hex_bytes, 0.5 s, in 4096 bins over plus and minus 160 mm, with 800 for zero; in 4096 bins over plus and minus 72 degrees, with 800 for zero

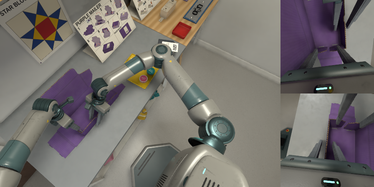R -249 870 220, -28 88 -38, -80 0 60, 45. L -363 828 194, -2 100 0, 80 1 -59, 84. Base. Camera 911, 1 91 41, 100 -1 0

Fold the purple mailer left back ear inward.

6DD7C14598387CB68B7447FF8047FF800800800573800800800
